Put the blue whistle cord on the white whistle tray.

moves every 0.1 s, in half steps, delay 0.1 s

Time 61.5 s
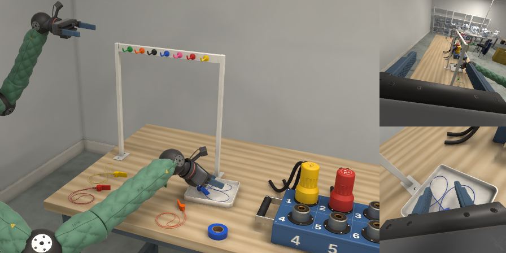C522 R527696605575555537545500411050e402686491 L397586716594507466465507406110e278683765

R449422474
R456416476500500500534e501480476
R465418481e506478487
R474430489500500500505
R486450491
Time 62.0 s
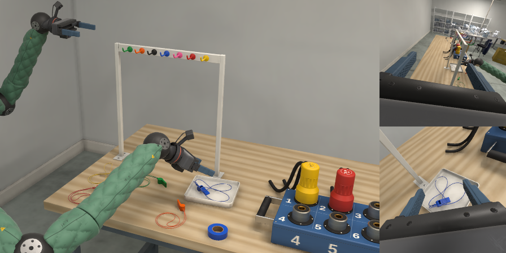C522 R516677599575554537545500410085e401681481 L397586716594507466465507406110e278683765

R492474495
hold
hold
R499498496
hold
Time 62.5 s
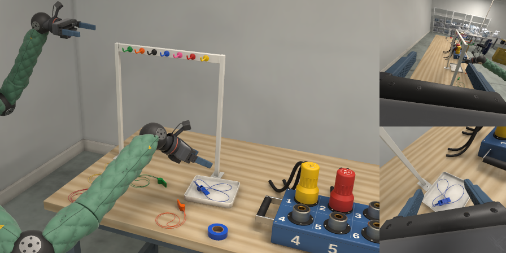C522 R514671598575554537544500410090e401678480 L397586716594507466465507406110e278683765

hold
hold
hold
hold
hold
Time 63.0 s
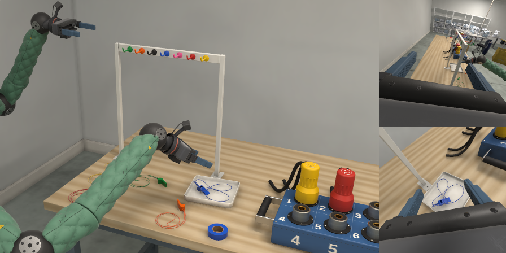C522 R514671598575554537545500410090e401678479 L397586716594507466465507406110e278683765

hold
hold
hold
hold
hold
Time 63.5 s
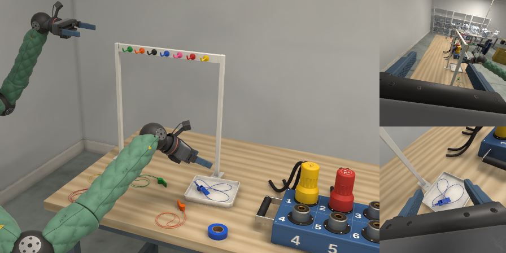C522 R514671598575554537545500410090e401678479 L397586716594507466465507406110e278683765

done
